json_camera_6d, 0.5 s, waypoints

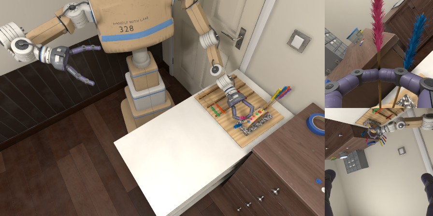R -263 -166 802, 94 16 30, 9 -97 23, 126, tips 0 -74 146, 0 74 147. L 423 56 1029, 38 84 -39, -71 53 45, 0, tips 0 6 129, 0 -6 130. Base. Camera 1062, -4 -54 -84
{"right": {"position": [-0.263, -0.166, 0.802], "rotation": [-0.326, 0.191, 0.926, 0.092, -0.968, 0.232], "gripper": 0.126, "thumb": [0.000, -0.074, 0.146], "index": [0.000, 0.074, 0.147]}, "left": {"position": [0.423, 0.056, 1.029], "rotation": [-0.587, -0.100, -0.803, -0.713, 0.534, 0.454], "gripper": 0.000, "thumb": [0.000, 0.006, 0.129], "index": [0.000, -0.006, 0.130]}, "base": [0.000, 0.000, 0.000]}

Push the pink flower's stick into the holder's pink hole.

{"right": {"position": [-0.263, -0.166, 0.802], "rotation": [-0.326, 0.191, 0.926, 0.092, -0.968, 0.233], "gripper": 0.126, "thumb": [0.000, -0.074, 0.146], "index": [0.000, 0.074, 0.147]}, "left": {"position": [0.425, 0.056, 1.033], "rotation": [-0.587, -0.099, -0.804, -0.713, 0.534, 0.454], "gripper": 0.000, "thumb": [0.000, -0.002, 0.123], "index": [0.000, 0.007, 0.121]}, "base": [0.000, 0.000, 0.000]}
